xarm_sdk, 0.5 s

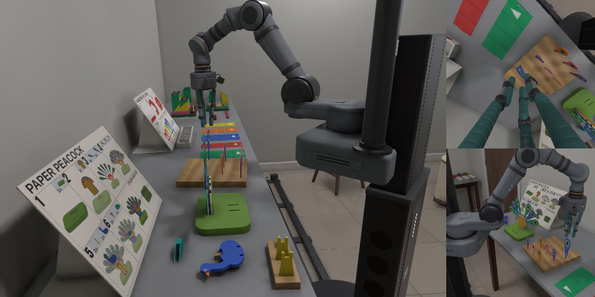R 586 103 186, 0 0 -100, -81 -59 0, 25. Base. Camera -267 940 476, 64 -70 -32, -75 -66 -4
arm.set_servo_cartesian([586.1, 102.7, 185.9, 179.8, 0.1, -53.8])
arm.set_gripper_position(168)
base.move(0.0, 0.0, 0.0)

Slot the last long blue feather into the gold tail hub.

arm.set_servo_cartesian([586.5, 98.7, 152.7, 182.0, 0.0, -53.8])
arm.set_gripper_position(148)
base.move(0.1, -0.1, 0.0)
